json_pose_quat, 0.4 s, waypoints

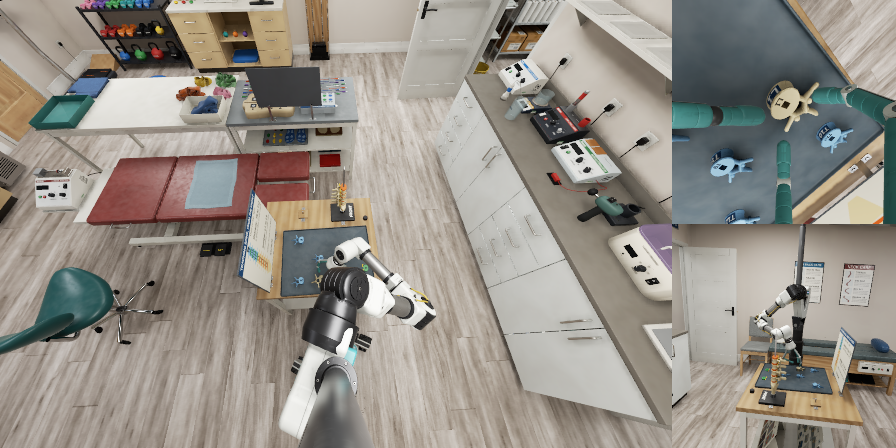R 164 -344 859, 29 24 -93, 72 58 38, 54, tips 0 -25 168, 33 19 200, -33 19 200. Base. Head -69 61. Camera -8 -69 2031, 17 -44 -88, -94 -35 0
{"arm": {"position": [0.164, -0.344, 0.859], "rotation": [0.083, 0.422, 0.886, 0.174], "gripper": 0.054, "thumb": [0.000, -0.025, 0.168], "index": [0.033, 0.019, 0.200], "middle": [-0.033, 0.019, 0.200]}, "base": [0.000, 0.000, 0.000], "head": [-1.208, 1.072]}

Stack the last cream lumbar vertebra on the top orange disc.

{"arm": {"position": [0.163, -0.344, 0.815]}}
